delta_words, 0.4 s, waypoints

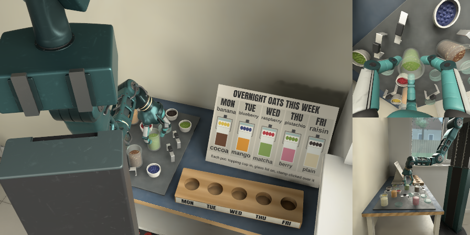R -114 1131 1069, 1 100 0, -99 1 -13, 47, tips 0 -32 152, 27 16 152, -27 16 152. Base. Camera 2012, -2 70 72, 100 2 0

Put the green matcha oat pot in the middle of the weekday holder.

R right 29 up 56 near 23 close 14t500512496i485491494m515491494 B500500500
